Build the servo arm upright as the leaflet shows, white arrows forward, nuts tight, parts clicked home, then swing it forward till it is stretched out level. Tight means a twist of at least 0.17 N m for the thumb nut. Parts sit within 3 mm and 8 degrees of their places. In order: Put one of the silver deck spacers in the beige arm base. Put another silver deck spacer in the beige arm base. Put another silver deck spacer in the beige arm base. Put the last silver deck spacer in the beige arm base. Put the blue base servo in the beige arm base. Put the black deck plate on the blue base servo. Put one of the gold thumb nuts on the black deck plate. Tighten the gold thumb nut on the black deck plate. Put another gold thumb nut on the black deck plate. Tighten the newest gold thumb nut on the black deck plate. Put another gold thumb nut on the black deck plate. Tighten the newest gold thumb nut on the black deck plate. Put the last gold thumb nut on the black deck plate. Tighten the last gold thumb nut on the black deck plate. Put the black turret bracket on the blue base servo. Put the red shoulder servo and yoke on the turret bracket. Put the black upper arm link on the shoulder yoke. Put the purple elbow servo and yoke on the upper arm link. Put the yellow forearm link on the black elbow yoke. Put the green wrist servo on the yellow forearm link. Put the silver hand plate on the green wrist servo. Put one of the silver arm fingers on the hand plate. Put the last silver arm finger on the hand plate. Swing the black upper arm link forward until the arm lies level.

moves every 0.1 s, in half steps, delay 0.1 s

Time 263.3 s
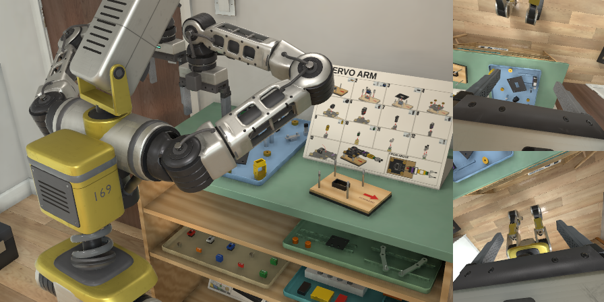C527 R481641563500600500577500436110e537603522 L453640619500600500423500563110e390614640

hold
R500494500 L500494500
R500480500e500482500 L500480500e500482500
R500466500e500464500 L500466500e500466500
R500462500e500460500 L500462500e498460500
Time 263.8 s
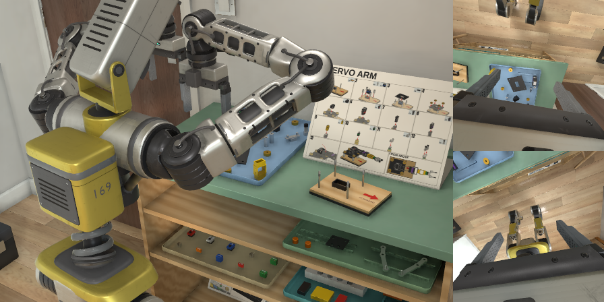C527 R481636563500600500577500436110e537599521 L453636619500600500423500563110e391610640

R500470500e502468500 L500470500e498468500
R500484500e502482500 L500484500e500482500
hold
hold
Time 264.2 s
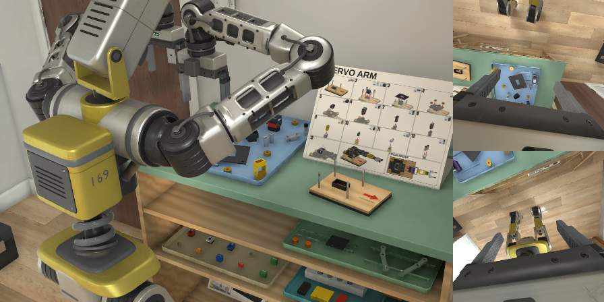C527 R481632563500600500577500436110e537595521 L453632619500600500423500563110e390605640

R500500500
hold
hold
B504500494
B511500481
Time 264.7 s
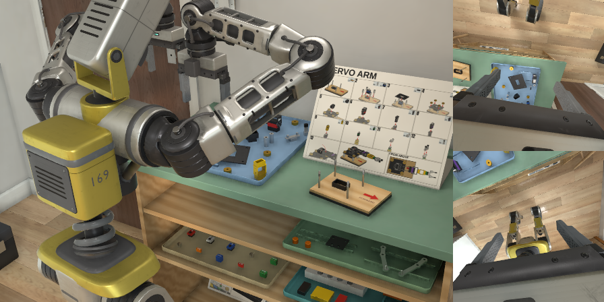C527 R481632563500600500577500436110e537595521 L454631620500600500423500564110e391605640

B520499465
L506502501 B528499451
B535498441
B538498435
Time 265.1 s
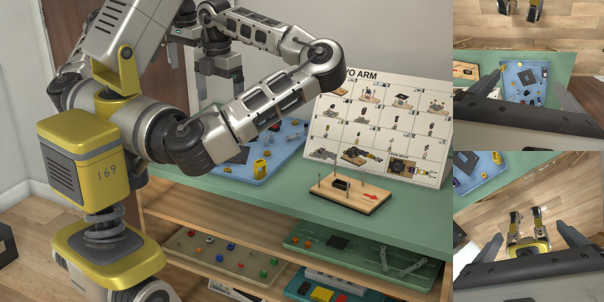C527 R494632563500600500567500426110e544595514 L476632623500600500433500574110e416605652

B539498432
R500500498 B538498433
B535498439
B530498448
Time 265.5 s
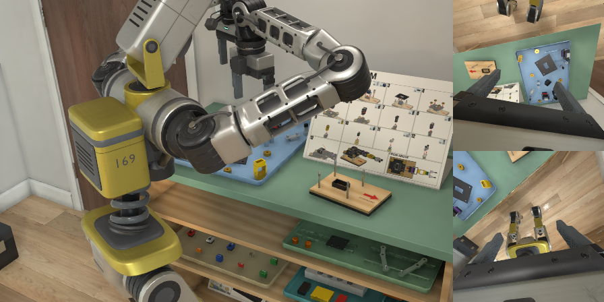C527 R513633560500600500550500414110e551595501 L507632622500600500449500586110e455605663

B523499460
B515499474
hold
R498498502 L496498501
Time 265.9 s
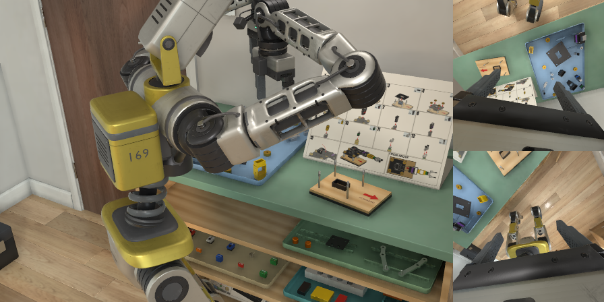C527 R521633557499600500543500410110e554595495 L521632619500600500457500590110e472605665

hold
hold
hold
hold
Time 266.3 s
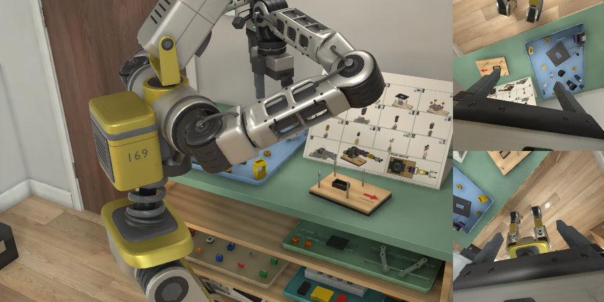C527 R520632557500600500543500410110e554595496 L519632620500600500457500590110e471605665

hold
R504504486 L493506507500498500460
R509510469 L486516514500496500460e474500512
R517518444 L474530526500490500460e450496521
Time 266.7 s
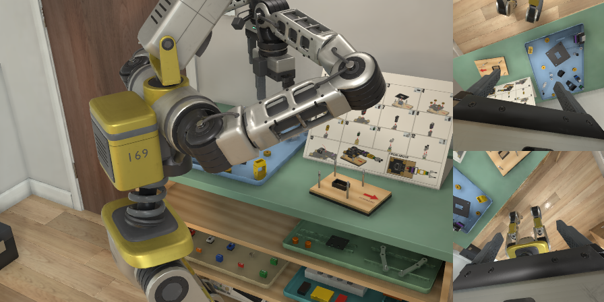C527 R521633554500600500543500410110e554596492 L518633621500600500455500589080e468606666

R524524423 L462542539500486500465e429500528
R528530409 L452554549500484500500e421518531
R528532405 L445560554500482500500
R529530403 L443562556500480500500
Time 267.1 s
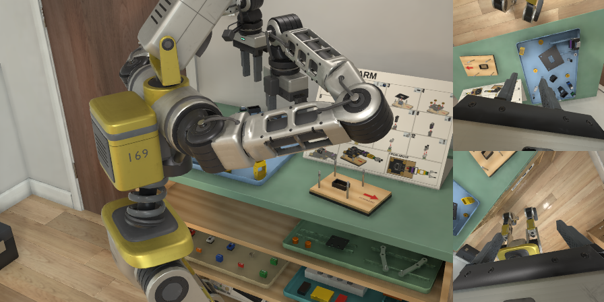C527 R527640535500600501543501410110e551606470 L508645632500600500445500583045e451609672

R529530403 L445562558500480500500
R531532401 L445562556500480502500
R531532401 L445562556500482502500
R529530401 L445560556500482500500
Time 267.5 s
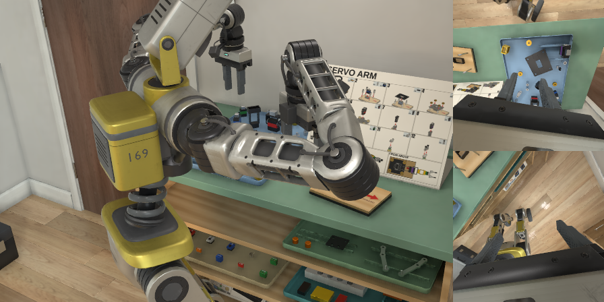C527 R534647513500600501543501410110e536618446 L495659644500600500433500574045e431619675

R529530403 L443560556500480500500
R531532403 L443562558502480500500
R533532404e394530450 L445562558502482500500
R530528405e406528466 L445562556500482500500e458514486
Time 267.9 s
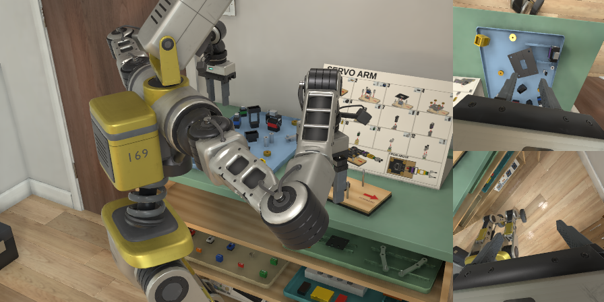C527 R540654492500600501543501410110e512626431 L483673657500600500423500563045e412626670

R527526415 L447560557500480500500
R521520438 L450554551500482498500
R514514460e465494493 L455546544500486500500
R509506481 L471534532502490500500
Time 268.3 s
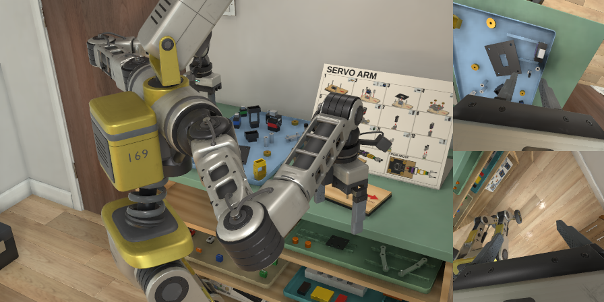C527 R545658477500600500543500410110e499628427 L471685668500600499415501553045e399627664

L481522519502492500500
L488512512
L495506507500498500500
L497504504
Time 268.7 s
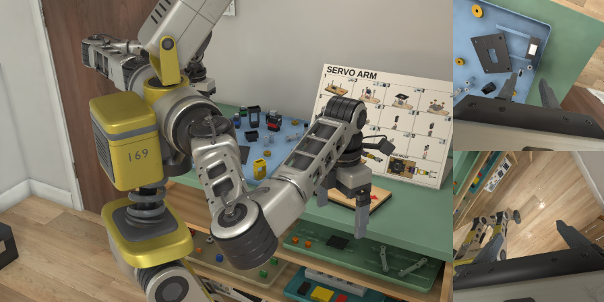C527 R545659477500600500543500410110e499628427 L469688671500600500413500549045e397627663

L498502502
hold
hold
hold
L500510500500500500480
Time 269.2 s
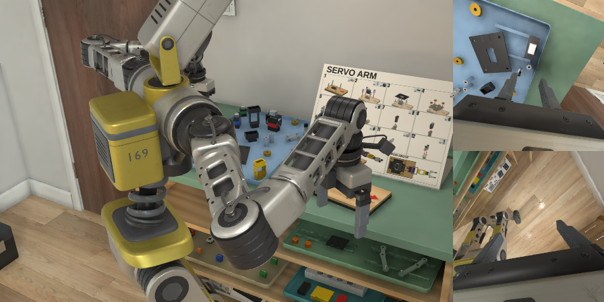C527 R545659477500600500543500410110e499628427 L468689672500600500413500549045e397627663

L500522500
L500528500
L500526500
L500518500
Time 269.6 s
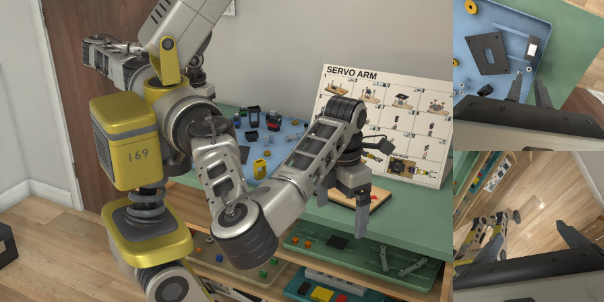C527 R545659477500600500543500410110e499628427 L468694672500600500413500549025e398626663

L502510500
L502506500
L500504500
hold
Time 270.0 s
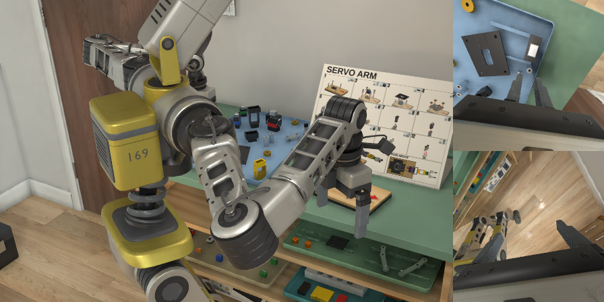C527 R545659477500600500543500410110e499628427 L468696672500600500413500549025e398626663

hold
hold
L498512500500500500496
L498528500
L498548502
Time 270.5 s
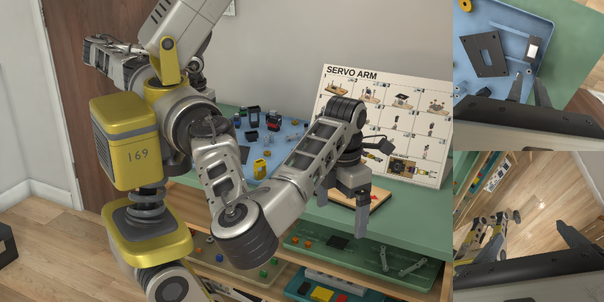C527 R545659477500600500543500410110e499628427 L468699672500600500413500549021e399626664

L498560502500502500500
L498552502
L500536500500500500500
L500524500
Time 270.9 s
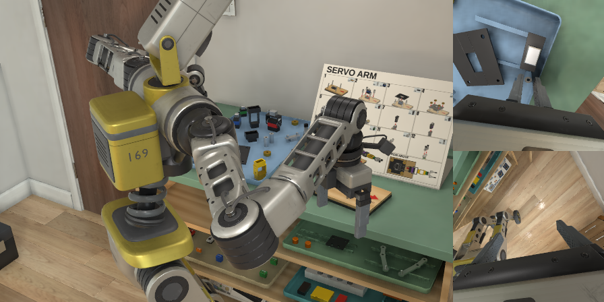C527 R545659477500600500543500410110e499628427 L468710672500600500413500550021e402627666

L500514500
L500506500
L500504500
hold
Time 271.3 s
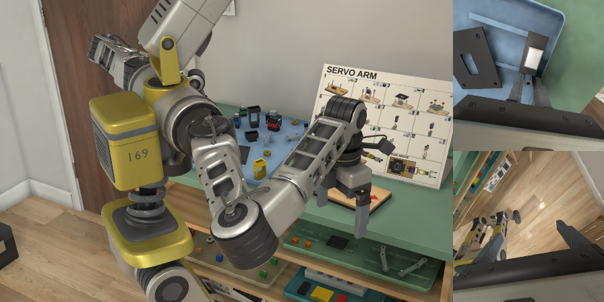C527 R545659477500600500543500410110e499628427 L468712672500600500413500550021e403627666

hold
L500498500500500500479
hold
L500500500
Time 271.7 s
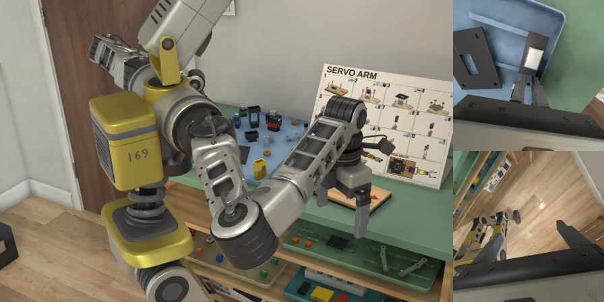C527 R545659477500600500543500410110e499628427 L468712672500600500413500550014e403627666

hold
L498498500
L500486500
L500470500
L500444500e481502489
L502422500e478504487
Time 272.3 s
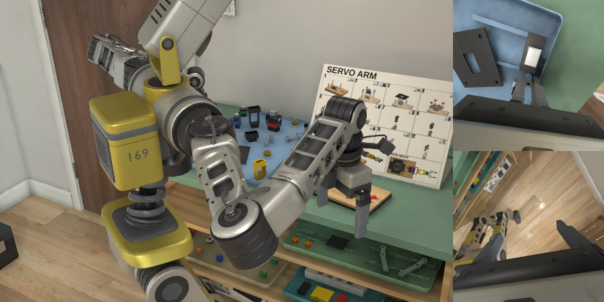C527 R545659477500600500543500410110e499628427 L468707672500600500413500550014e400626665

L507414495e485502490
L518418489500498500500e502502498
L542442474500494502500
L565468459500492502500
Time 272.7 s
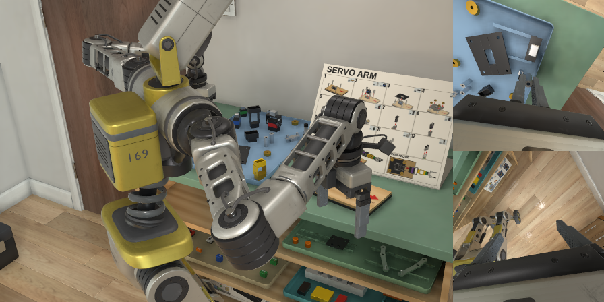C527 R545659477500600500543500410110e499628427 L471689670500600500412500548014e401627665

L580486449500490500500
L585496446498488500500
L587498446498488500500
L587498444500488498500
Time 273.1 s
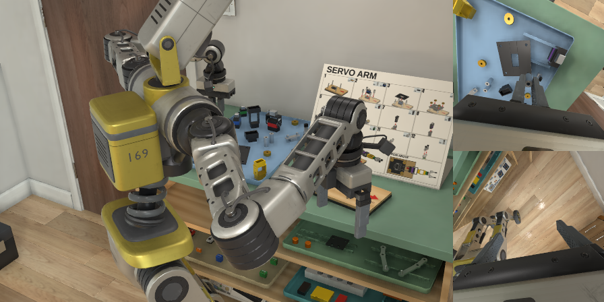C527 R545659477500600500543500410110e499628427 L486686661499600500409499542014e415626672

L587498444500488498500e605494516
L587496444500488498500e606492506
L587496446500488500500e606494496
L587498446500490500500e605496489
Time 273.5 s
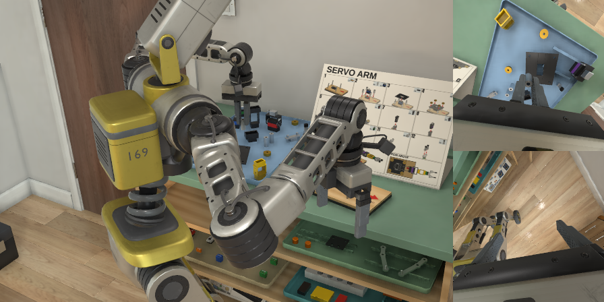C527 R545659477500600500543500410110e498627427 L506686648500600500406500533014e439625675

L587498444500490498500e602496481
L587496444500488498500e597498474
L587496446498488498500e592498467
L587498444498488500500
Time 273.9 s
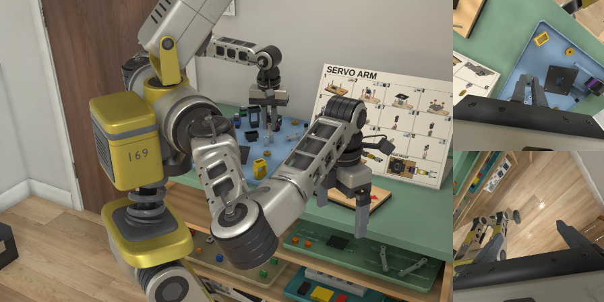C527 R545659477500600500543500410110e499628427 L528685635500600500403500524014e468624669

L587498444500488500500
L585498446500490498500
L585498446500490498500
R500500500 L585496446500488498500
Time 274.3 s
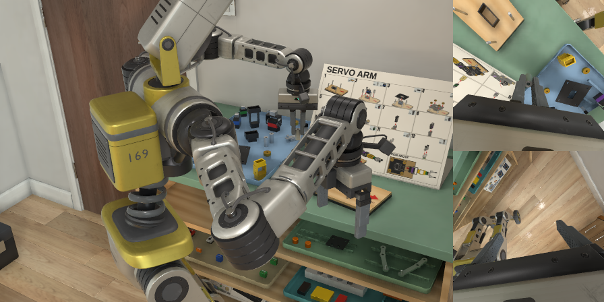C527 R545659477500600500543500410110e499628427 L547685622499600499401499515014e487625657

L582496450500490498500
L573498456500492498500
L551506469500494498500
L531514482500496498500
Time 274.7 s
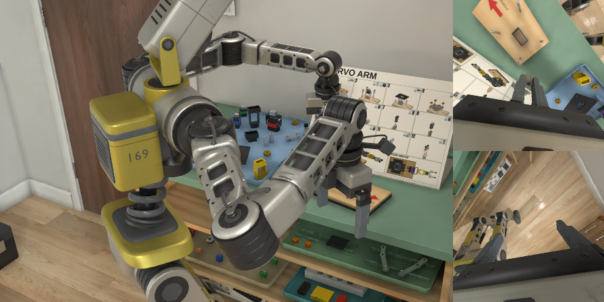C527 R545659477500600500543500410110e499628427 L564684612499600499400499507014e500626643

L515516494
L504514499
L500508500500500500500
L500504500
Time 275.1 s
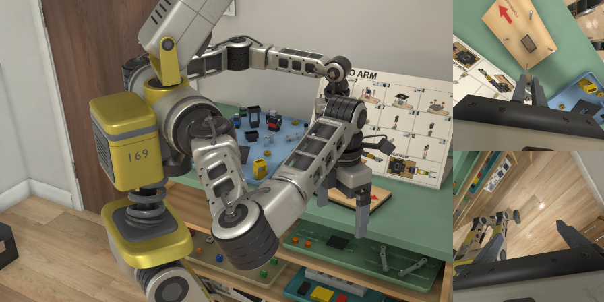C527 R545659477500600500543500410110e499628427 L567687610500600500400500506013e501627641

L500502500
hold
hold
L502510500
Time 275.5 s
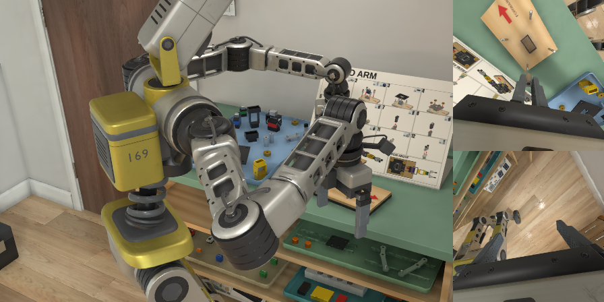C527 R545659477500600500543500410110e499628427 L567688610500600500400500506013e501627641

L504520501
L504526499
L502526498500498500500
L500522500
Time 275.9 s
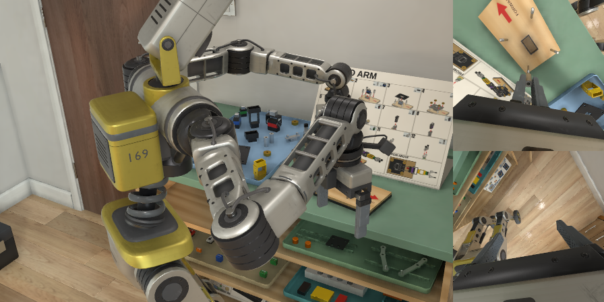C527 R545659477500600500543500410110e499628427 L567693610500600500400500506013e502630639

L500518500
L500514500
L500512500
hold
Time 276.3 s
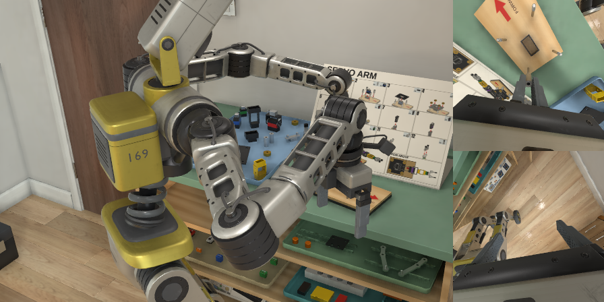C527 R545659477500600500543500410110e499628427 L567696610500600499400500505013e502632639

L500502500
hold
hold
L500510500
L500520500
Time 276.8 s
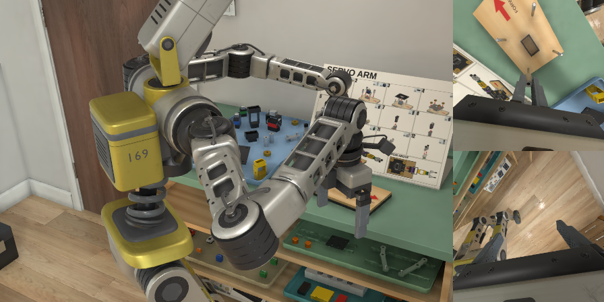C527 R545659477500600500543500410110e499628427 L567697610500600500400500505013e502632639

L500532500
L500538500
L500538500
L500534500
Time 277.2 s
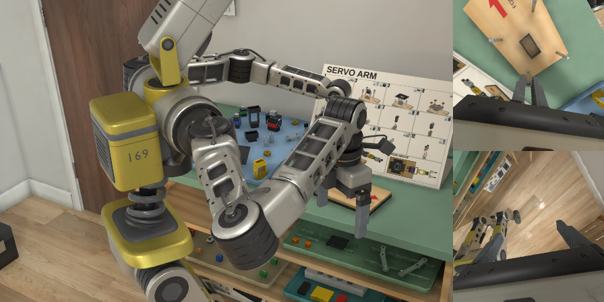C527 R545659477500600500543500410110e499628427 L568705610500600499400500505013e502636638

L500524500
L500514500
hold
L500502500
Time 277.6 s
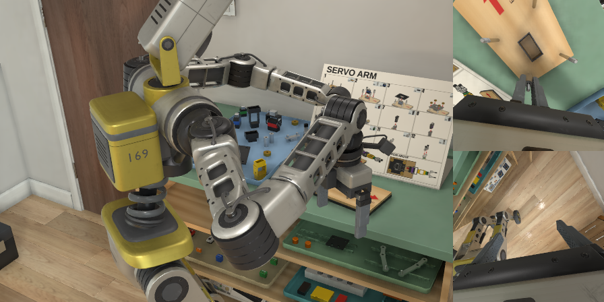C527 R545659477500600500543500410110e499628427 L567708610500600500400500505013e502638637

hold
hold
L500502500500500500515
hold
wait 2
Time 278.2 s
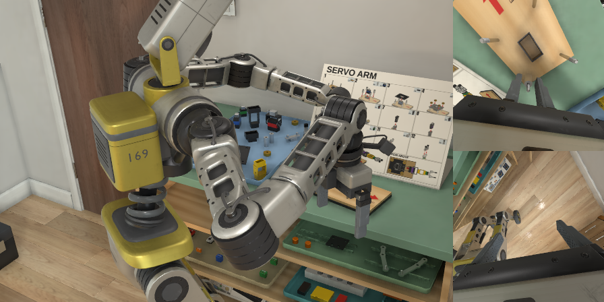C527 R545659477500600500543500410110e499628427 L567709610500600500400500505028e502638637

L500492500
L500482500
L500462502
L495440505
L485436520
